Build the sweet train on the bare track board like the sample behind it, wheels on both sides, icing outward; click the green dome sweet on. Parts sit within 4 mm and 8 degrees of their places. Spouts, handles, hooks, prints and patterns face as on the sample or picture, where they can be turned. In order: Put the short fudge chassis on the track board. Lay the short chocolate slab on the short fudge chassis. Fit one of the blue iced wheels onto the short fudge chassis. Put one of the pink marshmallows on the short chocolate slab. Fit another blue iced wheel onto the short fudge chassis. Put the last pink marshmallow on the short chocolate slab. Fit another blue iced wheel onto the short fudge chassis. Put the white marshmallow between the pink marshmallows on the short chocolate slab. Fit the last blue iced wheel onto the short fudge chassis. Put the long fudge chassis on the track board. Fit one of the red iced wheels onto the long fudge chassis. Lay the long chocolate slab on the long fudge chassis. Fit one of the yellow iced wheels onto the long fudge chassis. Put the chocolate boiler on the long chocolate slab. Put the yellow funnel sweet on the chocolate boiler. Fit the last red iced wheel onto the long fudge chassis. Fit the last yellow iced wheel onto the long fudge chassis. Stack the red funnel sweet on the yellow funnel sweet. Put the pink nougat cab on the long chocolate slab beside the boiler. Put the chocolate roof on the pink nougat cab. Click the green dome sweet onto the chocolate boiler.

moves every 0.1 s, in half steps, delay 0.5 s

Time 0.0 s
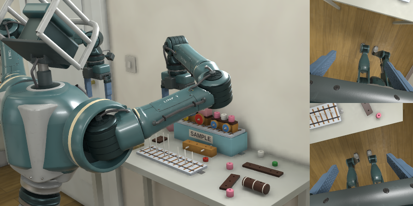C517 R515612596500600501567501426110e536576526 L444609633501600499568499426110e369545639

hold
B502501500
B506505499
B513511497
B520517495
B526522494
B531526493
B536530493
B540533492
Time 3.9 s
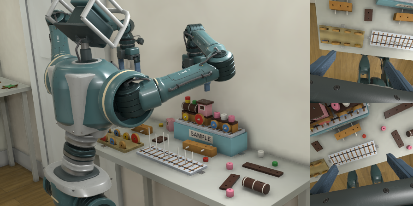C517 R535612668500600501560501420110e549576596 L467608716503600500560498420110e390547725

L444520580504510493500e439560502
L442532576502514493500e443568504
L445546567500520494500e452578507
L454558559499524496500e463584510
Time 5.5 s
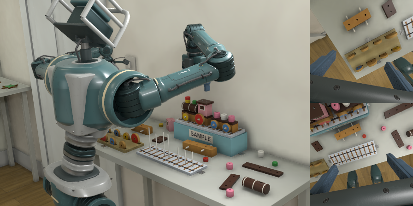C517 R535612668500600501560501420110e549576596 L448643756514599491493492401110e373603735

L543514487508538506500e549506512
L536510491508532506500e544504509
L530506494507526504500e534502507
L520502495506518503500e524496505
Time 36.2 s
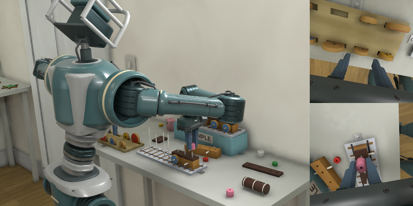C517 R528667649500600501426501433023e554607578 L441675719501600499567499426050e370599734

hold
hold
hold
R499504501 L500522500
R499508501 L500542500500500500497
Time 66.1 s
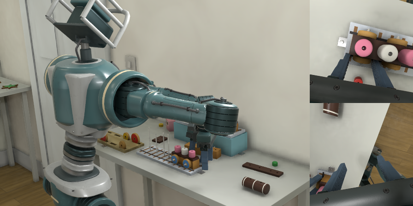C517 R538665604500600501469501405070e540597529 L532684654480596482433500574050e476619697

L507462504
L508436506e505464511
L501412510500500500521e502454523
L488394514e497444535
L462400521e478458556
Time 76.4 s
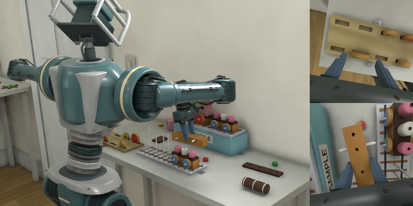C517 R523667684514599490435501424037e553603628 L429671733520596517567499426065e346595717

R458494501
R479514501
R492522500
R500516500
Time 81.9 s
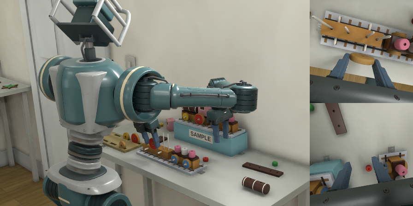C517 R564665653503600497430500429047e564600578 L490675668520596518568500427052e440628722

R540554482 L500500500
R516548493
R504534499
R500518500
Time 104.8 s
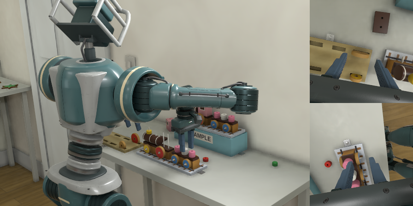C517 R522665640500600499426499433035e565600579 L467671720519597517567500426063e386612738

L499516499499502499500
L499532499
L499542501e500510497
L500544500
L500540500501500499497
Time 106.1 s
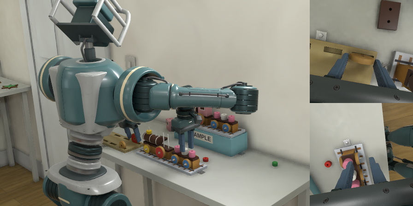C517 R522665640500600499426499433035e564600579 L467684720520597517567499425057e387617736

L500500500500500500497
hold
L500498500
L500488500
L503476500
L519460496
L537450493500506500500
L553458489501534501500
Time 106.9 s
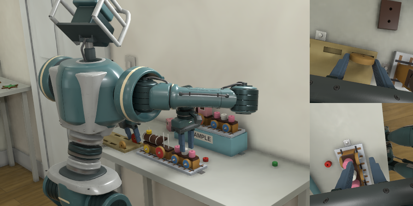C517 R522665640500600499426499433035e565600579 L467684720520597517567499425052e387617736

L561476487501564501500
L557488485500582500500e537484507
L550494486499586499500e528480507
L546498485500588497500
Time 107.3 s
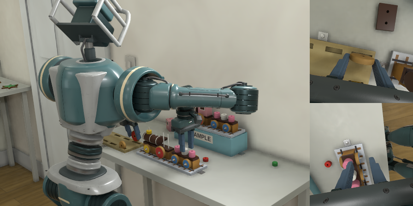C517 R522665640500600499426499433035e564600579 L469678719520597516566499425052e390615738

L543502484501588499500
L540502482500588500500
L539502480500588500500
L538500476501588499500
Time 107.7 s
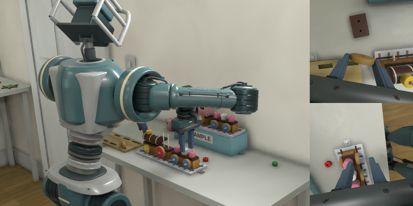C517 R522665640500600499426499433035e565600579 L481673717525597506527499404052e398612739

L536502474501588499500
L534502471501588499500
L531502469500588500500
L527500467500588500500
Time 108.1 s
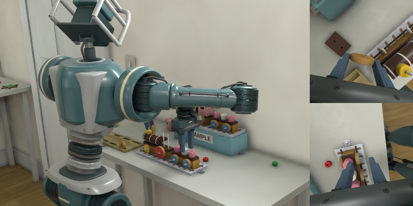C517 R522665640500600499426499433035e564600579 L490673713524596490465499406052e406611739

L527500467500586500500e569494483
L525500468501586499500
L524502467501588499500
L521502467500588500500
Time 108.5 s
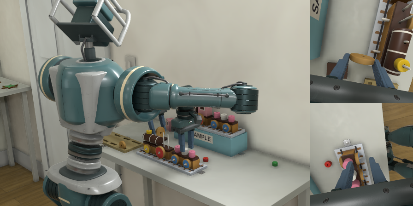C517 R522665640500600499426499433035e565600579 L497674707515596477417500445052e418612738

L521502467500586500500
L524502464500584500500
L527508461500576500500e565494458
L527518461500550500500
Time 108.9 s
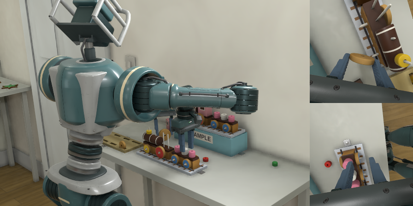C517 R522665640500600499426499433035e565600579 L503674700499596473400500504052e433612733

L525530465500524500500
L513534479
L506530495500502497500
L500518500
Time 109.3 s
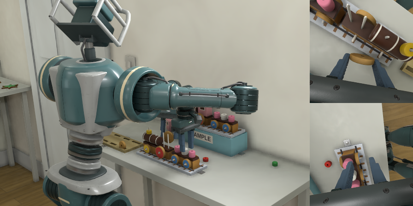C517 R522665640500600499426499433035e564600579 L507674693483596478421500561052e447612725

hold
hold
hold
L500500500
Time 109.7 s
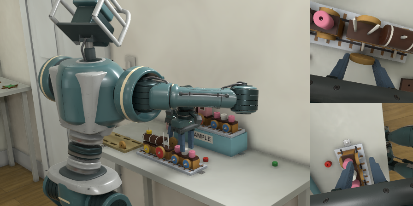C517 R522665640500600499426499433035e564600579 L511680687480596482432500573052e452614720

L499502496
L492502491499500501500
L485502487
L482500484
L482500481
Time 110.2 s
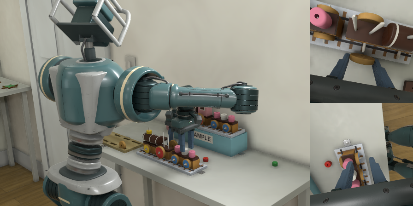C517 R522665640500600499426499433035e564600579 L511681687481596481432501574052e451615720

L485500484
L489500491
L494500497
hold
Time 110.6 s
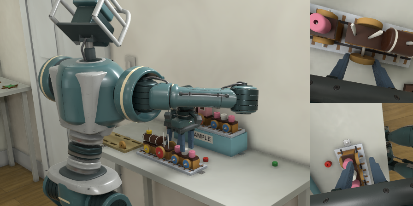C517 R522665640500600499426499433035e565600579 L509682685480596481432501574052e450616721

hold
L500498500500500500511
hold
hold
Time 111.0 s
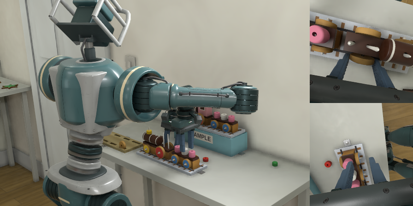C517 R522665640500600499426499433035e565600579 L507682682480596481432501574052e449616722

hold
hold
hold
L501498499
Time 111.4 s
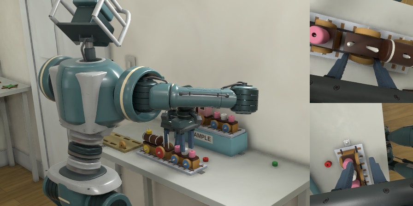C517 R522665640500600499426499433035e564600579 L507682682480596481432501574063e449616722

L504488502
L505472506
L508446509e504466507
L505422511500500500497
L488406514
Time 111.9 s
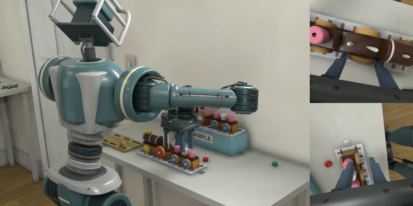C517 R522665640500600499426499433035e564600579 L507682682480596481432501574063e449616722

R500500500 L461406520500500500497
R504494504 L427430533
R511488515 L398462546500500500497e408478556
R526492536 L382488553e389488554
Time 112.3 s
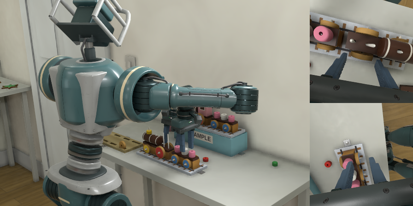C517 R522665640500600499426499433035e565600579 L508674684481596481432501574063e450610723

R541502555 L377502552500500500497e377492547
R556514571 L378510551
R561522580 L381514551
R561532580501500499500 L387528548
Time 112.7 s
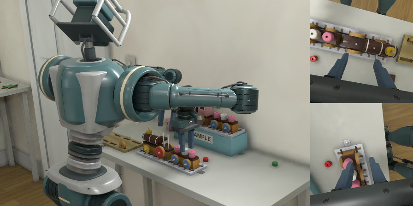C517 R523665640499600499426499433035e565599579 L498657689481596481432501574054e437603733

R555542574 L400546542
R541554552 L435564528
R523562530 L468572513
R511552512 L491560505
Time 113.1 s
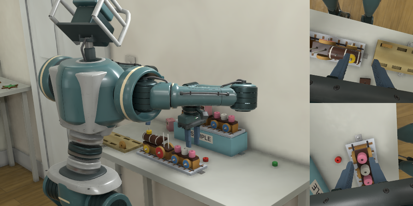C517 R532666653499600499426499433035e565600588 L473657700482597482432501573051e410602741

R503534503e498506507 L497540503
R500516500e500500503 L500520500
hold
hold
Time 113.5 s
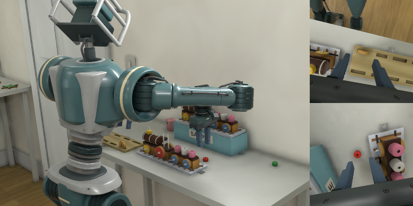C517 R542675666500600500426500433035e564605596 L456667707482597481432501574051e394607740

hold
L500510500
L500524500
L500540500e507508499
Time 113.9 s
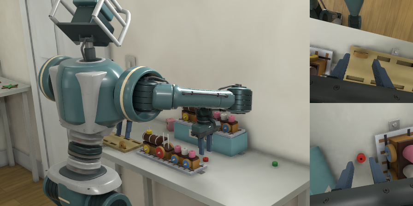C517 R543681667500600500426500433035e564606597 L455675708481596481432501574051e394609740

L500548500500500500497
L500540500
L500528500500500500497
L500514500500500500497
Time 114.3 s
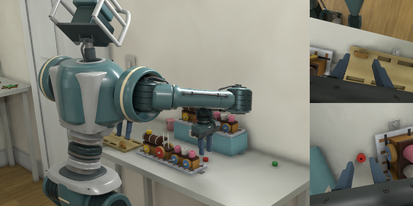C517 R543681667500600500426500433035e564606597 L455677708481597482432501574051e394610739

L500504500500500500497
L500500500500500500497
L500500500500500500497
L500500500500500500497
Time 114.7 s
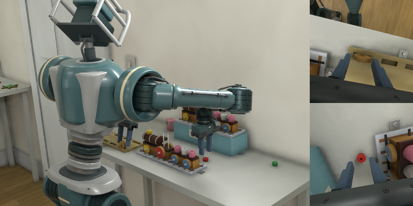C517 R543681667500600500426500433035e564606597 L455685708481596482432501574047e396612739

L500500500500500500497
hold
L500500500500500500497
hold
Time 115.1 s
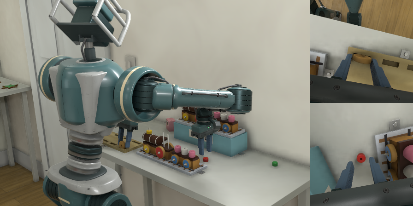C517 R543681667500600500426500433035e564606597 L455686708481596481432501574041e396613739

hold
L500498500
L500490500
L503480500
L513478505
L528480512
L552482520
L574480527
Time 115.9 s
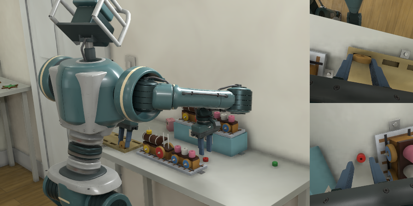C517 R543681667500600500426500433035e564606597 L455686708481596481432501574039e396612739

L591478524
L600478513
L601478491
L599478468
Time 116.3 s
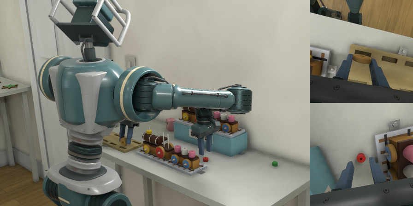C517 R543681667500600500426500433035e564606597 L459681709481596481432501574039e400611740

L589486455e593496473
L577500453e582498470
L551524466
L528544480500500500500
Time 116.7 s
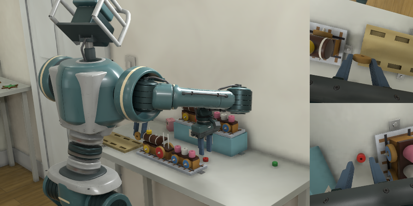C517 R543681667500600500426500433035e564606597 L478677713481596481432501574039e418611738

L510544493
L503532497
L500516500
L499508501
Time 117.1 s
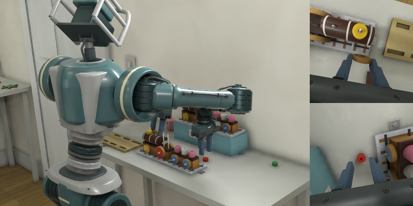C517 R543681667500600500426500433035e564606597 L495675704481596481432501574039e435612732

hold
hold
R500510500 L497500497
R501520501 L495502494
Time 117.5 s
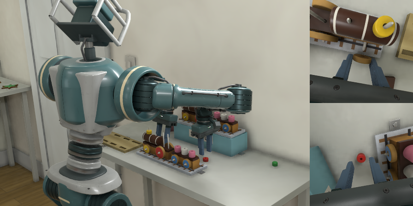C517 R543681667500600500426500433035e564606597 L498683702480596481432501574039e436615730

R500532500 L490504490
R500536500500500500497 L485502487
R500532500 L482500484
R500522500500500500497 L482500484
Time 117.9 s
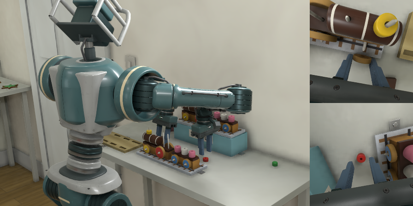C517 R543681667500600500426500433035e564606597 L497683703481596481432501574039e436616730

L485500487
R500504500501500501497 L490500490
hold
R500500500500500500497 L499500499
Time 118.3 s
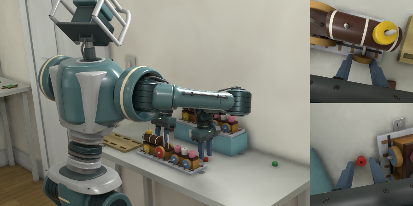C517 R543688667500600500426500433032e563610599 L495684700481596481432501574039e434616731

hold
R500500500500500500497
hold
hold
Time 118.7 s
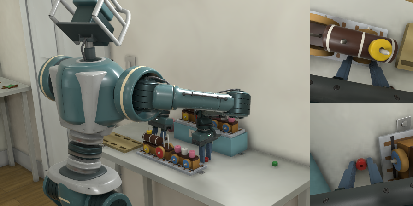C517 R543690667500600500426500433027e563610598 L492684698481596481432501574039e433616732

L500500500500500500511
hold
hold
hold
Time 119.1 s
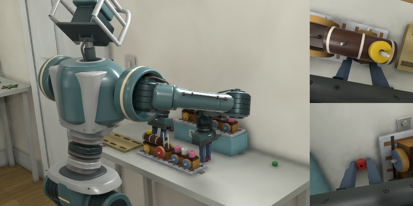C517 R543690667500600500426500433023e563610598 L492684698481596481432501574039e433616732

R500500500
L501498501
L503492503
L504480504
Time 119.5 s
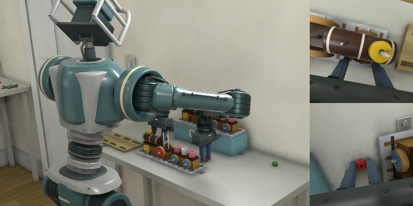C517 R543690667500600500426500433023e563610598 L492684698481596481432501574050e433616732

L505468509
L507456516
R500494500 L503460533501494499540
R500482500 L495470556504486496540
R493464504 L491484569506476495540e461482520
R481444509 L492490570509468492538e455482520
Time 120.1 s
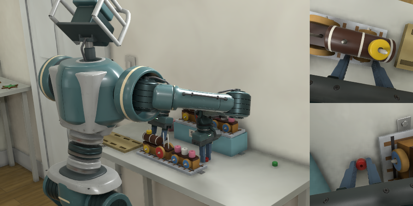C517 R543690667500600500426500433023e563610598 L493681698481596481432501574050e433615732

R460430521 L493494569512462492500e456486517
R432428536 L495494568514460492500e463490513
R411434545 L499496569514460492500e469490510
R399442550 L502494569514462492500
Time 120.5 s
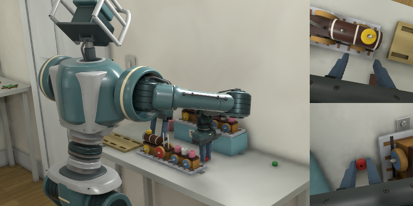C517 R543687667500600500426500433023e563609598 L493674707484597482428501569065e428611735

R398446552500500500497 L505494569516462493500
R395448552 L509492568516462496500
R396450553 L513494570516462496500
R396450553500500500500 L517494569516462496500
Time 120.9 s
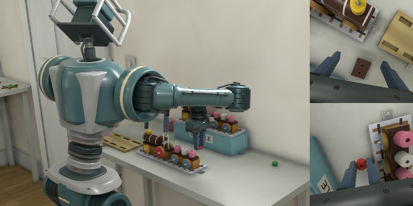C517 R532673672500600501426500433021e562604607 L492672721493599487412500547098e420608738

R401454549 L519494567516462499500
R408460545 L522494564517460501500
R427478536 L526494563517462501500
R448498527 L528494562515464502500
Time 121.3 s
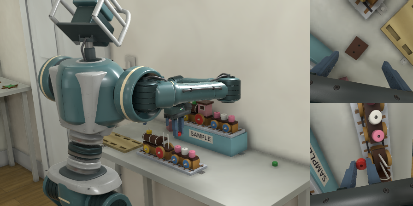C517 R511662683500600500426500433021e555601626 L493671736499600497402500521098e418607739

R473516515 L529496560513470502500
R489526505 L528500556508480500500e547496483
R499522501 L521508543e540496487
L512516522503498500500
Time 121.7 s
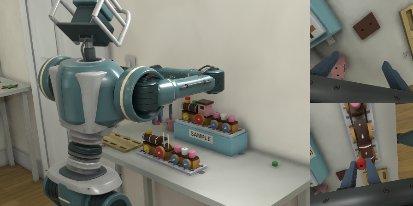C517 R490653693500600500426500433021e543597641 L497670750499600508400500493098e424606737

L504518507
L500508500500500500500
hold
L500500500
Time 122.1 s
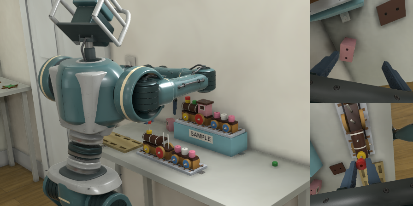C517 R485656695500600500426500433021e540599644 L503670762496599515403500474098e433605734

hold
R500502500500500500496 L500504500
R500504500500500500509 L501512499
R500510500 L501524499
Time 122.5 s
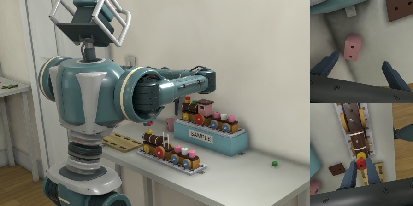C517 R485657695500600500426500433021e540600644 L504672763496599515403500474098e435606734

R500518500 L501536499
R500522500 L499542499
R500522500 L500540500
R499518501 L500534500500500500497
R500514500 L500524500
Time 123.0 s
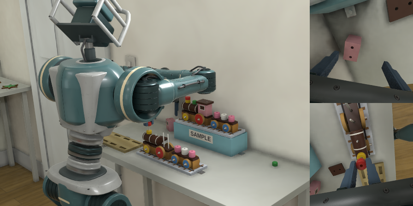C517 R485658695500600500426500433021e540600644 L504674763496599515403500474098e435607733

L500514500500500500497
hold
R500502500 L500500500500500500497
hold
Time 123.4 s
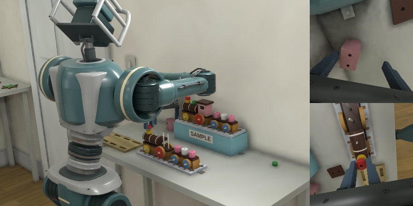C517 R485662695500600500426500433022e540603644 L504682763496599515403500474098e436611732

L500500500500500500497
hold
L500500500500500500497
hold
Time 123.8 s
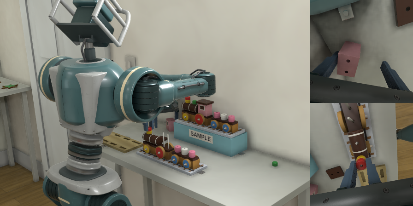C517 R485663695500600500426500433022e540603644 L504684763496599515403500474089e437612731

L500500500500500500497
hold
L500500500500500500497
hold
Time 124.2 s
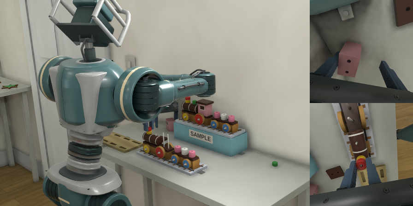C517 R485663695500600500426500433022e540603644 L504684763496599515403500474083e437612731

L500500500500500500497
hold
L500500500500500500497
hold
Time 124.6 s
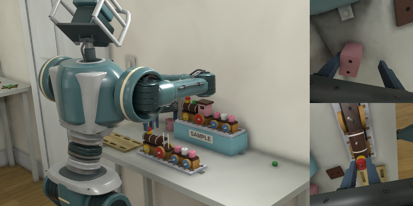C517 R485663695500600500426500433022e540603644 L504684763496599515403500474077e437612731

L500500500500500500497
hold
L500500500500500500497
hold
